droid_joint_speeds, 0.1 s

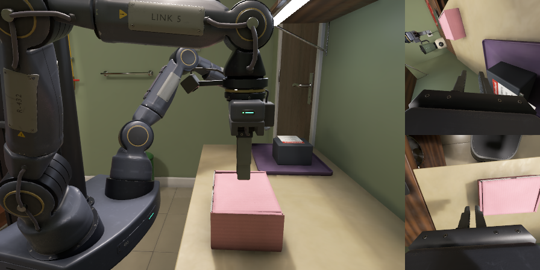R joints -21 22 -6 78 -17 85 5, 481 -175 176, 1 0 -100, -21 98 0, 11. L joints 36 25 -5 74 45 90 -50, 491 378 149, 36 -81 -47, 21 56 -80, 28. Torso joints 326. Base. Camera 532 -602 341, -27 93 -24, 96 27 -1

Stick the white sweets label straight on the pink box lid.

[0.00, 0.00, 0.00, 0.00, 0.00, 0.00, 0.00, 0.90, 0.52, 0.45, -0.04, -0.70, 0.65, 0.31, 0.62, 0.75, -0.001, 0.000, 0.000, 0.00]
